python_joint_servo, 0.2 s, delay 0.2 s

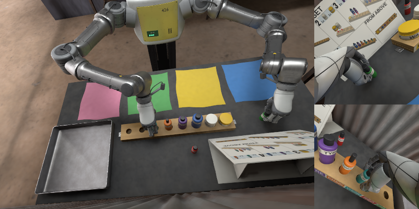R joints 86 49 -76 94 -119 71 -111, 683 -87 75, 1 0 -100, 100 0 1, 45, tips 14 20 134, 25 81 136, 7 81 135, -11 43 71. L joints 37 70 -31 101 66 -63 21, 686 449 46, 0 0 -100, -98 21 0, 16, tips 16 -33 134, 25 -68 135, 6 -61 134, -11 -46 60. Torso joints 638. Base. Camera 964 -6 759, -50 -7 -86, 7 99 -12
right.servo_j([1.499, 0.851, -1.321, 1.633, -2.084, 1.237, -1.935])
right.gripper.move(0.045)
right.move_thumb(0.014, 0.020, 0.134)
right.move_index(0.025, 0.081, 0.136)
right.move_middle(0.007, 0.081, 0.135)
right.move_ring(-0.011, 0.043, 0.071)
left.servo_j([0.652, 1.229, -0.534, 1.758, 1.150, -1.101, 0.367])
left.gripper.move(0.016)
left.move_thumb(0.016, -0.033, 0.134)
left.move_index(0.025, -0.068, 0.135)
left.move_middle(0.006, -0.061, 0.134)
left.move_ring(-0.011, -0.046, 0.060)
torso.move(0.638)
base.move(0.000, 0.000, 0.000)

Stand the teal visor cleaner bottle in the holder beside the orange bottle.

right.servo_j([1.510, 0.856, -1.315, 1.632, -2.070, 1.244, -1.944])
right.move_thumb(0.013, 0.020, 0.134)
right.move_index(0.026, 0.081, 0.136)
right.move_middle(0.007, 0.082, 0.135)
left.gripper.move(0.001)
left.move_thumb(0.010, -0.048, 0.129)
left.move_index(0.024, -0.057, 0.131)
left.move_middle(0.006, -0.059, 0.134)
